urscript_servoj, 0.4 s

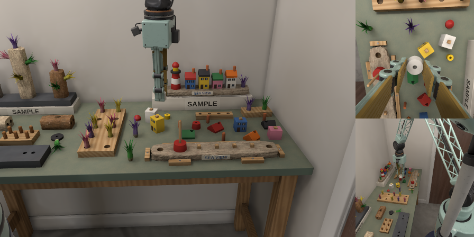R joints -6 33 116 2 30 -119, 701 71 175, 1 2 -100, 84 54 2, 37. Torso joints 144. Base. Camera 55 -567 544, 67 58 -46, 66 -76 -1
servoj([-0.0961, 0.5730, 2.0296, 0.0359, 0.5267, -2.0768])
rq_move(201)
set_torso([0.144])
set_base([0.000, 0.000, 0.0000])

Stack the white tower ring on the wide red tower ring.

servoj([0.0403, 0.5401, 2.1132, 0.0042, 0.4885, -2.1852])
rq_move(215)
set_base([0.000, 0.000, -0.0003])
